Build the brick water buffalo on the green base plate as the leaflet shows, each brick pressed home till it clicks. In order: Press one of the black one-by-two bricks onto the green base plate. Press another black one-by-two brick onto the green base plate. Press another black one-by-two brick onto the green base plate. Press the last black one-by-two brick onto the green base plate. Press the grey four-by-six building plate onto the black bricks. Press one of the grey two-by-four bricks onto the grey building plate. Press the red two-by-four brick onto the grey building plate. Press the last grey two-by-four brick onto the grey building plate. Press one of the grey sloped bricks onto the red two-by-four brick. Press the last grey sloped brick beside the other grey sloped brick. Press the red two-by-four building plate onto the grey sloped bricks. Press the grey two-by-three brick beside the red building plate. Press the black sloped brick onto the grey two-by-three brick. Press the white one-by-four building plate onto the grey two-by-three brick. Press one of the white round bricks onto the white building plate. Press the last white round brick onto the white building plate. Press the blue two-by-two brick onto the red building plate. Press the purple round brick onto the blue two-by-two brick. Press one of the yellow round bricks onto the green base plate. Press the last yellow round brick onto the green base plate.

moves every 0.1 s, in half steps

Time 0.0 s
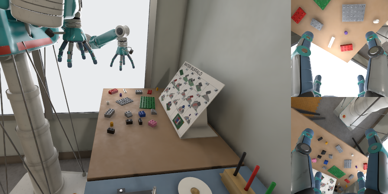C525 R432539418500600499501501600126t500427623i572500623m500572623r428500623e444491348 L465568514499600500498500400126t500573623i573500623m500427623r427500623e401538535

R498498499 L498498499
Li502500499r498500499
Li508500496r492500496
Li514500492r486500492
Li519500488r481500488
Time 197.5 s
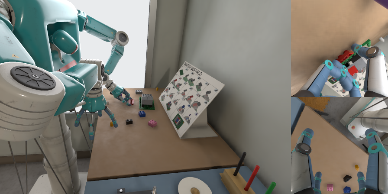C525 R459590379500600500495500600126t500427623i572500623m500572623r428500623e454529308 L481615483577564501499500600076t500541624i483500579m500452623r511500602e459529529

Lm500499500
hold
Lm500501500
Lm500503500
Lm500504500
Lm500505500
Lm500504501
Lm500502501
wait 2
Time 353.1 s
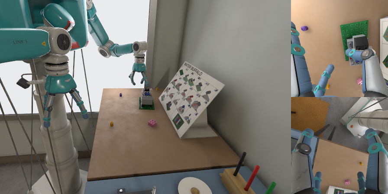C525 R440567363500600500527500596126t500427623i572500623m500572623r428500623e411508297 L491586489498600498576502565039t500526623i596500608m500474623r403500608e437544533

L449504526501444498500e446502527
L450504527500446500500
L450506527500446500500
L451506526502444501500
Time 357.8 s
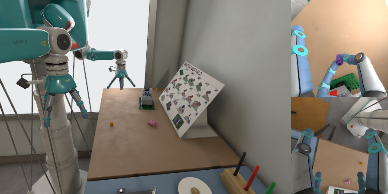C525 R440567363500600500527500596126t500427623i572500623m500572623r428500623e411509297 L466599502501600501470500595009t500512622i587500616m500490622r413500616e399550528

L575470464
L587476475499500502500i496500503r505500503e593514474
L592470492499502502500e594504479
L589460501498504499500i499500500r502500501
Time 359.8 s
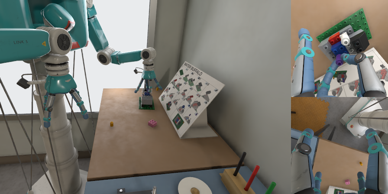C525 R440567363500600500527500596126t500427623i572500623m500572623r428500623e411508297 L509593478508600496472506596009t500512622i580500621m500490622r418500620e441551510

L497504501
L501502498
L504502497
hold
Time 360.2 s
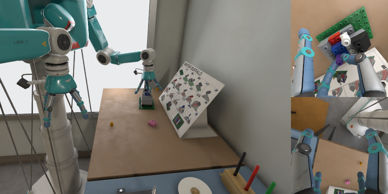C525 R440567363500600500527500596126t500427623i572500623m500572623r428500623e411508297 L510594478508600496472506596009t500512622i580500621m500490622r418500620e440551510

L501500498
L501500498503500504500
L501500498504500509500
L503498499506500510500
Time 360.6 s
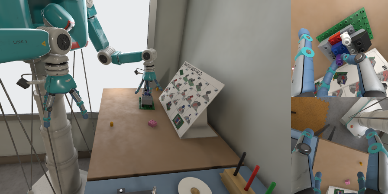C525 R440567363500600500527500596126t500427623i572500623m500572623r428500623e411508297 L510594477505600498471504596009t500512622i580500621m500490622r418500619e442550509

L500498500504500509500
L500498500502500505500
L499498502501500503500
hold
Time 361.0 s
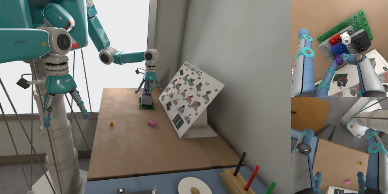C525 R440567363500600500527500596126t500427623i572500623m500572623r428500623e411508297 L510594477500600500471500596009t500512622i580500621m500490622r418500619e445549508

hold
L500502500
L500504500
L498508499
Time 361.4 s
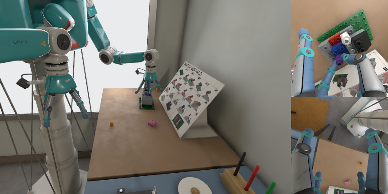C525 R440567363500600500527500596126t500427623i572500623m500572623r428500623e411508297 L510595477500600500471500596009t500512622i580500621m500490622r418500619e445549508

L498510499
hold
hold
L500502500
L500500500
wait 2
L497500501t500485491i502500499m500523484r499500499
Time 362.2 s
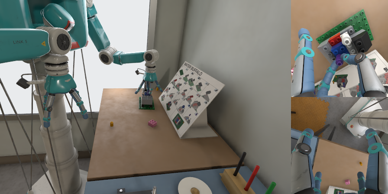C525 R440567363500600500527500596126t500427623i572500623m500572623r428500623e411508297 L510595477500600500471500596009t500512622i580500621m500490622r418500619e445549508

Lt500501500i501500500m500501500r499500500
Lt500501500m500499500
Lt500502500m500498500r499500499
L499500502t500503500m500497500
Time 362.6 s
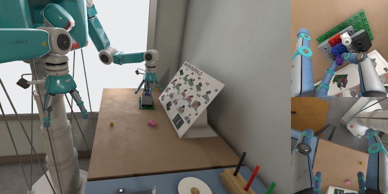C525 R440567363500600500527500596126t500427623i572500623m500572623r428500623e411508297 L510595477500600500471500596014t500514622i581500620m500487623r418500619e445549508

Lt500504500m500496500
Lt500505500i502500499m500495499r499500500
hold
Lt500503501i502500499m500498500r499500500
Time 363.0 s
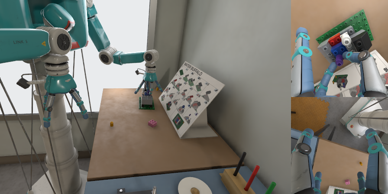C525 R440567363500600500527500596126t500427623i572500623m500572623r428500623e411508297 L510595477500600500471500596021t500518621i582500619m500483622r417500619e445549508

Lt500502501r498500499
L498486499e498502495
L497462498t500502501e503500495
L486452483500506500500t500499501i506500496m500499500r495500496e501502494
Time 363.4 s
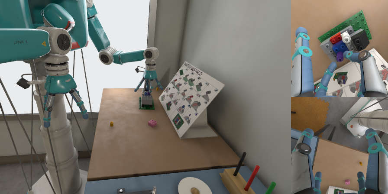C525 R440567363500600500527500596126t500427623i572500623m500572623r428500623e411509297 L510592477500600500471500596024t500520622i583500619m500483623r415500618e445550507

L466460458500514500500i508500494
L448480432500520500500i506500495r491500493
L439498420500526500500i508500493r491500493
L435510416500532500500i508500493r493500494
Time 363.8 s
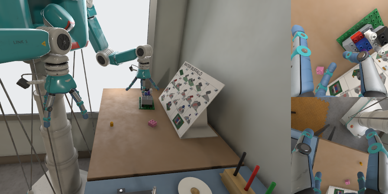C525 R440567363500600500527500596126t500427623i572500623m500572623r428500623e411509297 L498588462500600500489500599024t500518623i588500615m500482623r409500613e442552503

L435514416500536500500
L435514416500538500500i506500495r497500497
L435514416500538500500
L435514416500538500500i505500496
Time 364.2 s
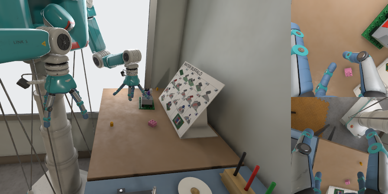C525 R440567363500600500527500596126t500427623i572500623m500572623r428500623e411509297 L484591443500600500517500598024t500518623i593500612m500482623r410500613e438553497

L435514416500536500500i503500497e486502460
L437514419500534500500i503500497e485502457
L438514422500530500500
L447518431500526500500
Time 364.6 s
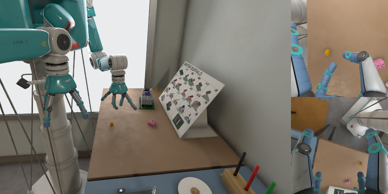C525 R440567363500600500527500596126t500427623i572500623m500572623r428500623e411509297 L470595426501600500541500591024t500518623i596500609m500482623r410500613e435554489

L457524442499520502500
L470528460499514502500
L484532480500508500500
L493526492500504500500
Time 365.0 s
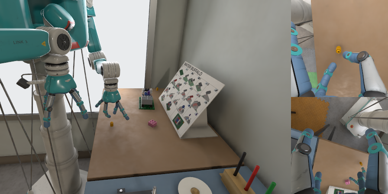C525 R440567363500600500527500596126t500427623i572500623m500572623r428500623e411509297 L465602418500600501549499587024t500518623i596500608m500482623r410500613e434553483

hold
hold
L499498502
hold
hold
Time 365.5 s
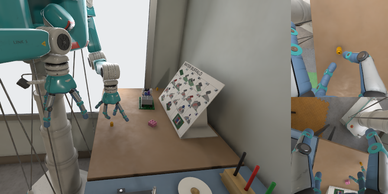C525 R440567363500600500527500596126t500427623i572500623m500572623r428500623e411509297 L465603418500600500550500587024t500518623i596500608m500482623r410500613e434553483

L497518501498500499500t500502500m500498500
L497538501
L499540502t500502500
L500534500
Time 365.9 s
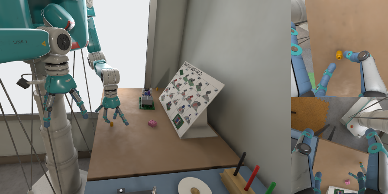C525 R440567363500600500527500596126t500427623i572500623m500572623r428500623e411509297 L465609419500600500550500587027t500520623i596500608m500480623r410500613e433553484

L498524499
L498516499
hold
L500500500
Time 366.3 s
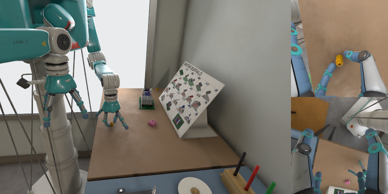C525 R440567363500600500527500596126t500427623i572500623m500572623r428500623e411509297 L465614418500600500550500587028t500521623i596500608m500480623r410500613e433553483

hold
hold
Lt500496500m500503500r494500495
Lt500495500m500504500
Lt500495500m500504500
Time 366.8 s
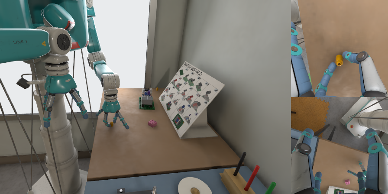C525 R440567363500600500527500596126t500427623i572500623m500572623r428500623e411509297 L465614418500600500550500587021t500517623i596500608m500482623r405500610e433553483

Lt500495500m500504500
Lt500495500m500504500
Lt500495500m500504500
Lt500495500m500505500
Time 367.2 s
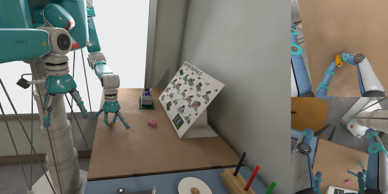C525 R440567363500600500527500596126t500427623i572500623m500572623r428500623e411509297 L465614418500600500550500587013t500512624i596500608m500486624r404500609e433553483

Lt500494497m500509496
Lt500483488i497500503m500525483r502500502
Lt500474478i495500504m500537467r505500504
L499494502t500472476i495500504m500538463r507500506
L500476504500498500500i495500504
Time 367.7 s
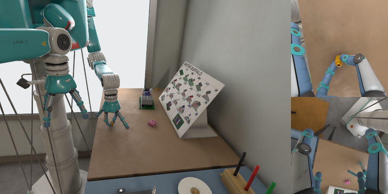C525 R440567363500600500527500596126t500427623i572500623m500572623r428500623e411509297 L465614418500600500550500587009t500509622i592500612m500487622r408500612e433553483

L504458514500494500500t500473478i495500504m500539463r505500504
L511452538500484500500t500474479i495500504r505500504
L519452561500474500500i494500504
L522452579500464500500i494500504r503500502e477508545
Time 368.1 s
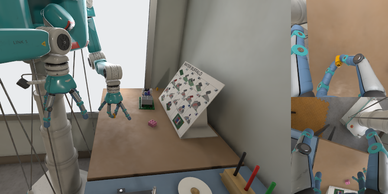C525 R440567363500600500527500596126t500427623i572500623m500572623r428500623e411509297 L467605424500600499542500591009t500509621i588500616m500487622r413500616e432555489

L525454587500456500500i494500503e471508543
L519462593500448500500i495500503
L513470596502446501500i496500502r502500501
L506478595502444501500i496500502
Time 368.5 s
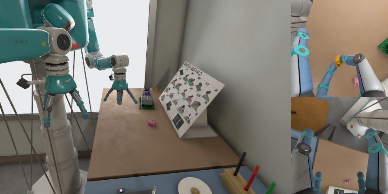C525 R440567363500600500527500596126t500427623i572500623m500572623r428500623e411508297 L472596446500600499503501600009t500509621i580500620m500487622r416500618e425556499

L504484592500444500500
L499490589500444500500i497500501r503500502
L496492589500444500500
L498494590500444500500i498500501
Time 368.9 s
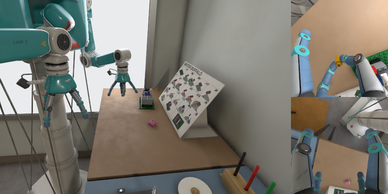C525 R440567363500600500527500596126t500427623i572500623m500572623r428500623e411508297 L472594466500600499461501592009t500509621i577500621m500487622r418500619e414556507

L498494590502444501500r501500500e455498511
L502494591502444501500r499500499e463498505
L511496591500444500500
L529502587500444500500m500539462r502500501
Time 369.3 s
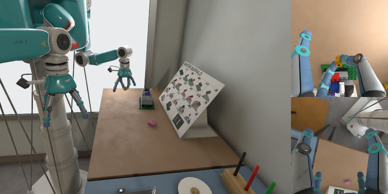C525 R440567363500600500527500596126t500427623i572500623m500572623r428500623e411508297 L473593483500600500430500571009t500509621i576500622m500487622r419500620e407556509

L549508580500446500500
L569510557500452500500
L577512534500460500500
L572514519501468498500
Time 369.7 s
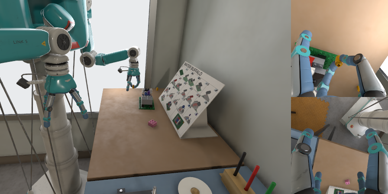C525 R440567363500600500527500596126t500427623i572500623m500572623r428500623e411508297 L487596499500600499407500536009t500509621i576500622m500487622r421500621e417556508

L560516515501476498500
L540518511500484500500
L522520505500492500500
L508514502501496498500
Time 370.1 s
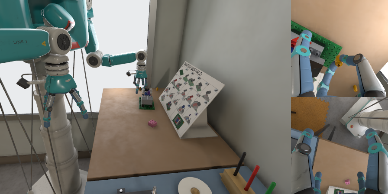C525 R440567363500600500527500596126t500427623i572500623m500572623r428500623e411508297 L497600501500600499403500523009t500509621i576500622m500487622r421500621e425556506

hold
L498498499
hold
L498500499
L498514499
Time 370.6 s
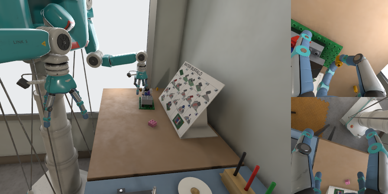C525 R440567363500600500527500596126t500427623i572500623m500572623r428500623e411508297 L497601501501600500403501523009t500509621i576500622m500487622r421500621e425556506

L496530500499500497500t500474480r501500500
L496536500
L496534500499500497500
L498520499499500497500m500539461r502500501
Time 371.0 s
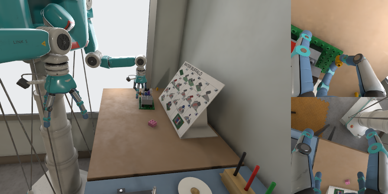C525 R440567363500600500527500596126t500427623i572500623m500572623r428500623e411508297 L496609501502600499403502523009t500509622i576500622m500487622r422500621e423556505

hold
hold
hold
L496504500505500496500
